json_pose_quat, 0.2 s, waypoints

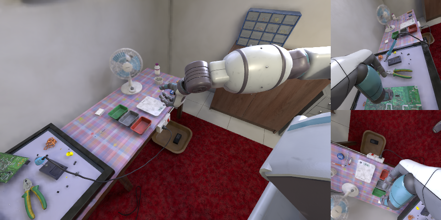R 620 -382 917, 96 10 -27, -26 -4 -96, 20, tips 21 38 153, 30 78 154, 6 78 155. L 609 453 863, 0 0 -100, -73 69 -1, 25, tips 22 -26 153, 22 -90 155, 8 -54 93. Base. Head -40 46. Camera 216 -53 1325, 53 -45 -72, -65 -76 0
{"right": {"position": [0.620, -0.382, 0.917], "rotation": [0.446, -0.594, 0.530, -0.409], "gripper": 0.020, "thumb": [0.021, 0.038, 0.153], "index": [0.030, 0.078, 0.154], "middle": [0.006, 0.078, 0.155]}, "left": {"position": [0.609, 0.453, 0.863], "rotation": [0.000, -0.397, 0.918, -0.003], "gripper": 0.025, "thumb": [0.022, -0.026, 0.153], "index": [0.022, -0.090, 0.155], "middle": [0.008, -0.054, 0.093]}, "base": [0.000, 0.000, 0.000], "head": [-0.701, 0.800]}

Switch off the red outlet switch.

{"right": {"position": [0.620, -0.381, 0.917], "rotation": [0.445, -0.594, 0.531, -0.409], "thumb": [0.021, 0.037, 0.153]}, "left": {"position": [0.610, 0.454, 0.862], "thumb": [0.022, -0.027, 0.153], "index": [0.022, -0.089, 0.155]}, "base": [-0.003, -0.009, -0.011], "head": [-0.699, 0.800]}
